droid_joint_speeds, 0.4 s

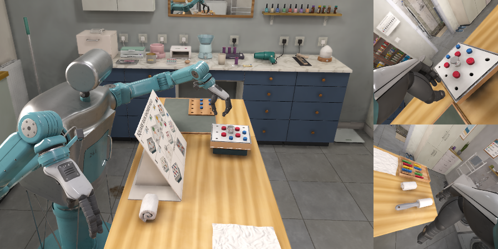R joints 145 84 -82 95 -106 105 -148, 465 -553 1073, 0 0 -100, 87 -50 0, 96, tips 15 -12 123, 21 106 124, 4 106 125. L joints 106 60 -64 96 68 -86 38, 628 352 962, 0 0 -100, -100 -9 0, 22, tips 16 -28 124, 24 -66 125, 7 -65 125. Torso joints 135. Base. Camera 836 -1047 1588, -23 87 -44, 97 26 1

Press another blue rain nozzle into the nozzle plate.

[-0.01, 0.00, -0.01, 0.00, 0.00, -0.01, 0.00, 0.00, 0.000, 0.000, 0.000, 0.000, 0.000, 0.000, 0.000, 0.000, 0.000, -0.07, 0.60, -0.02, 0.17, 0.10, 0.12, -0.05, 0.76, 0.000, 0.000, 0.000, 0.000, 0.000, 0.000, 0.000, 0.000, 0.000, 0.003, 0.000, 0.000, 0.000]
